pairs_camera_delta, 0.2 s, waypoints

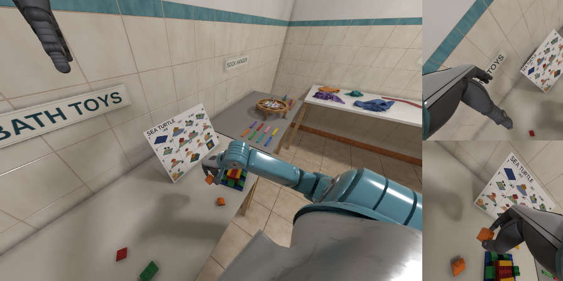R -2 155 598, 0 79 62, -67 -46 59, 15, tips 15 26 124, 16 67 125, 7 44 63. L -246 -135 232, 0 79 62, 63 48 -61, 96, tips 15 12 123, 21 -106 124, 4 -106 125. Base. Camera 635, 0 -79 -62

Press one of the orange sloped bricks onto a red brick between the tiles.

R: position x=+47 y=-17 z=+34 rotation rx=+0.0 ry=-8.3 rz=-6.5 grip=-15 thumb thumb_x=+1 thumb_y=+15 thumb_z=-4 index index_x=+2 index_y=-14 index_z=-4 middle middle_x=+0 middle_y=+0 middle_z=+0 | L: position x=+0 y=+0 z=+0 | base forward=+0 left=+0 turn_left=+0.0
